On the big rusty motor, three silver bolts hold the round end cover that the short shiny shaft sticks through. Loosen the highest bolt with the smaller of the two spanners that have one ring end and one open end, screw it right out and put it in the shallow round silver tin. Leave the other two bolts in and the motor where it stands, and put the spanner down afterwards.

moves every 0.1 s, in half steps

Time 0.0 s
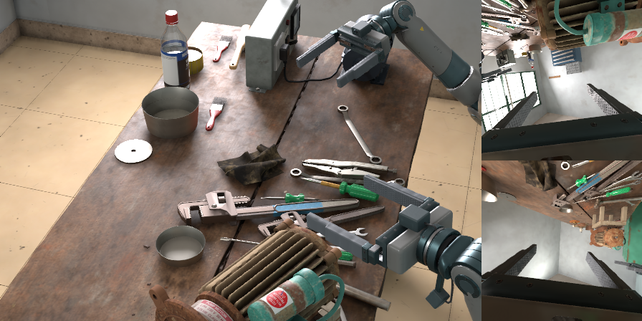C538 R540747641424520438561491421128e654785659 L535712490433513573427498432128e618778432

R504498498 L504498498
R504494498 L504494498
R504486498e498490501 L504488498e500490500
R502474499e498478501 L504476498e500478500
R502462499e499464498 L504462498e501464502
R502450499e500452500 L504450500e500452500
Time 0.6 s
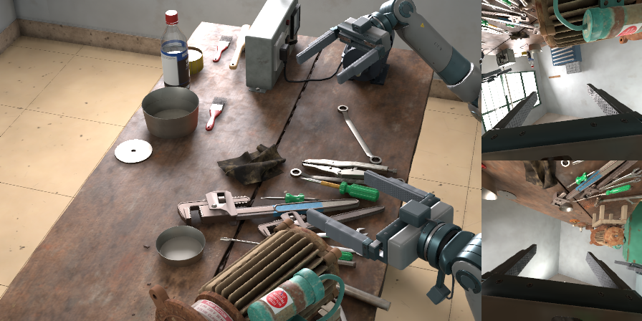C538 R540743641424520439561491421128e654782659 L535709490433513573427499432128e618775432

R504440498e497444503 L504438500e496442500
R504432498e497440508 L503432501e493438499
R504434498e496442506 L502436499e495440498
R502440499e497444503 L502442499e497444499
R502444499e498446501 L504444498e500446500
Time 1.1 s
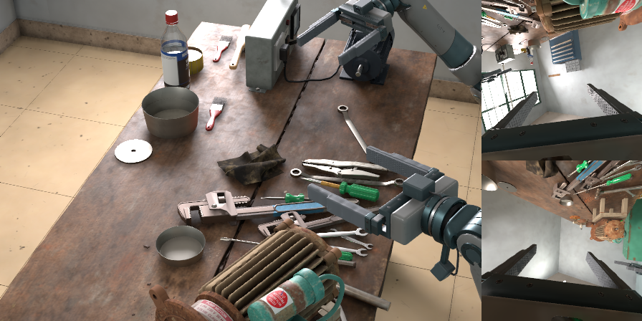C538 R540731641424520438561491421128e653770660 L535696490433514573427498432128e617762431

R504444500e498446501 L504444498e500446500
R504444500e499448498 L504446498e501448502
R504444500e500446500 L504446498e501448502
R502444499e498446501 L504444498e501446502
R502446499e500446500 L504444498e501446502
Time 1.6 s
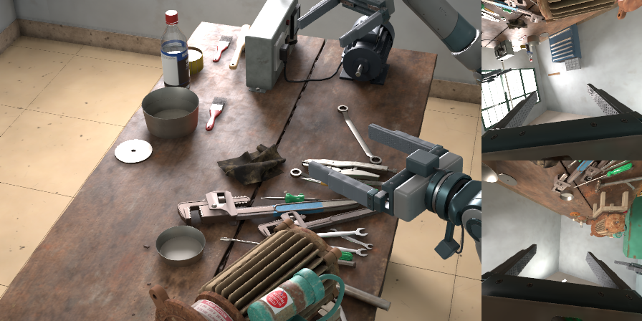C538 R540719641424520438561491421128e653759660 L535685490433514573427499432128e617751432

R504444498e499446498 L504444498e501446502
R504440498e498444501 L504442498e500444500
R504440498e498444501 L504442498e500444500
R504440498e498444501 L504442498e498444501
R504442498e498446501 L504442498e498446501
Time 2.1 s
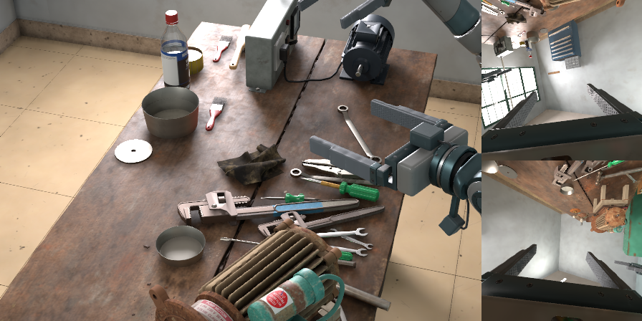C538 R540708641424520439561491421128e653747660 L535673490433514573427499432128e617739431

R504446498e499448498 L504446500e501448502
R504446498e499448498 L504446500e501448502
R502446499e499446498 L504446500e503448501
R502450499e501448497 L504450498e503450503
R504458498e501454493 L504458498e506458504
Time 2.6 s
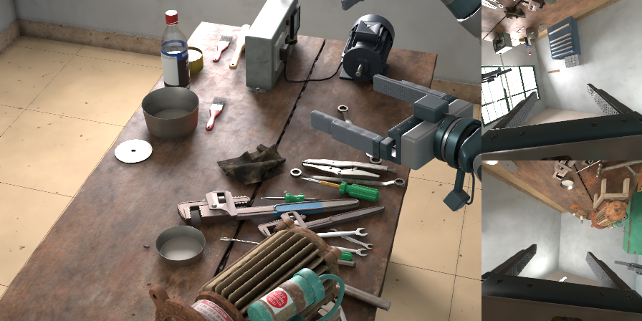C538 R540697641424520438561491421128e653736659 L535662490433514573427499432128e618728432

R504470498e502468495 L504470498e505470502
hold
L504492498
hold
hold
hold
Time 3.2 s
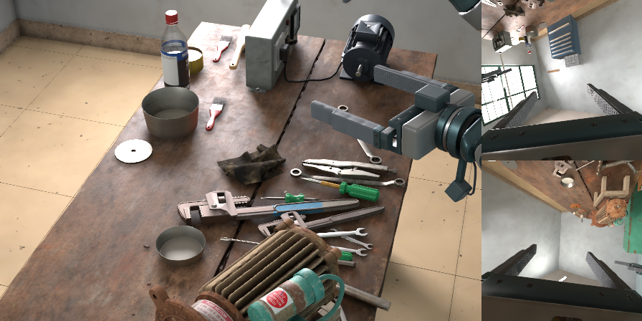C538 R540693641424520438561491421128e654732659 L535658490433514573427499432128e618724432

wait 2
R503496497497500499500
R502494495493500499500
R500494489486500497500
R496492486479502496500e499508492
R494490481473502494500e500508491
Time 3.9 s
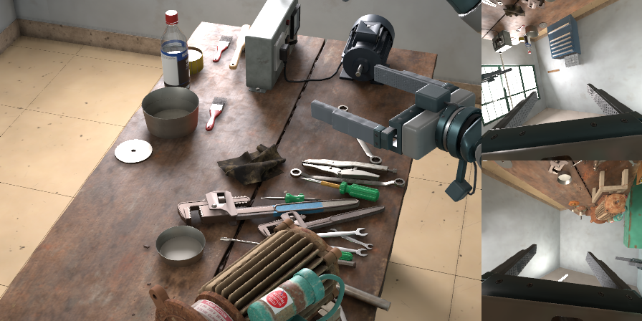C538 R539693640424517437561484422128e654733658 L535658490433514573427499432128e618724432

R492488477466502493500e502508490
R491486474459500492500e501512487
R490484472453500488500e500514485
R487484471446500486500e499516483
R485482471440500483500e502518480
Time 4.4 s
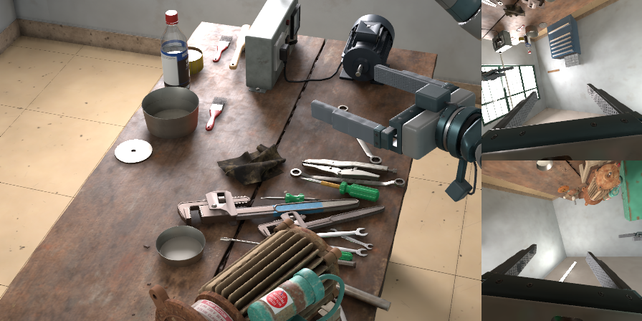C538 R536690635424504435558457430128e654735655 L535658490433514573427499432128e618724432

R485482471433498481500e500520476
R484480472427496477500e500522474
R481480476420496476500e501524471
R480482478414494472500e502524469
R477486482408492470500
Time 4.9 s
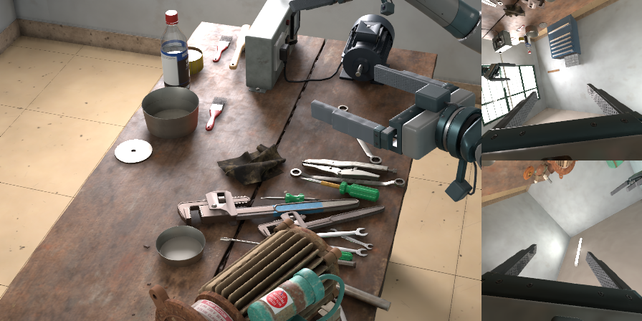C538 R532687629425481437548419466128e655739650 L535658490433514573427499432128e618724432

R474490485405490467500
R471496489400488465500
R469502494394484463500
R466514497388482459500
R462526499384480459500
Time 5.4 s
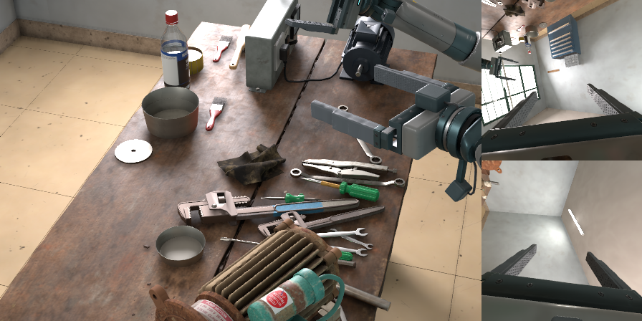C538 R526686627423461450527408529128e655745642 L535658490433514573427499432128e618724432

R458538499379478457500e499528452
R457552497376476456500e497530449
R453566492373474455500e497528449
R452582486371472454500e500526450
R452598475366472454500
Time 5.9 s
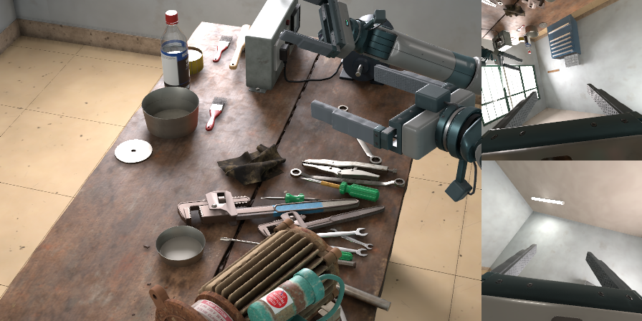C538 R515698626414454478490474596128e655751631 L535658490433514573427499432128e618724432

R452616464364472452500
R451632447360472450500
R450650426358472444500
R451668397353474438500e482520458
R453682368352474431500e469518463
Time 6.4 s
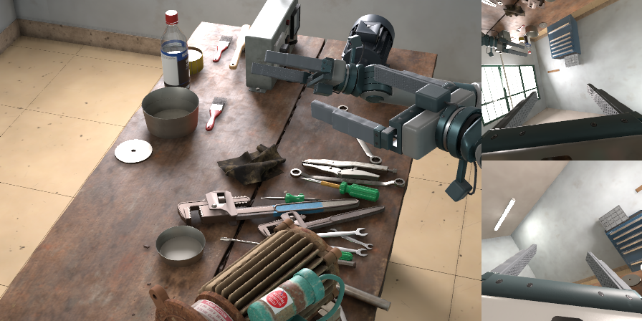C538 R504727614402479497482574565128e654756620 L535658490433514573427499432128e618724432

R461684345365474426500e455514478
R470670336385474426500e445510498
R482650340410472428500e435504515
R495630349431470432500e429500527
R508610359445468434500e424494535
